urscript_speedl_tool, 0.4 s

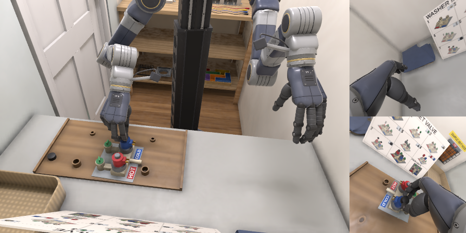R -139 551 526, 1 100 -2, -18 -2 -98, 17, tips 15 29 124, 24 61 126, 5 61 125, -10 43 56, -22 42 51. L 298 401 439, -1 100 -2, -14 2 99, 96, tips 15 12 123, 21 -106 124, 4 -106 125, -13 -107 122, -28 -104 102. Base. Camera 657, 3 67 74, 100 -4 0

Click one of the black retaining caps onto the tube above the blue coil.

speedl(in_tool([0.000, 0.001, 0.023, 0.00, 0.00, 0.00]), a=5) # right
rq_move(248) # right
set_thumb([0.000, 0.000, 0.000]) # right
set_index([0.000, 0.000, 0.000]) # right
set_middle([0.000, 0.000, 0.000]) # right
set_ring([0.000, 0.000, 0.000]) # right
set_little([0.000, 0.000, 0.000]) # right
speedl(in_tool([0.000, 0.000, 0.000, 0.00, 0.00, 0.00]), a=5) # left
rq_move(0) # left
set_thumb([0.000, 0.000, 0.000]) # left
set_index([0.000, 0.000, 0.000]) # left
set_middle([0.000, 0.000, 0.000]) # left
set_ring([0.000, 0.000, 0.000]) # left
set_little([0.000, 0.000, 0.000]) # left
set_base([0.000, 0.000, 0.000])
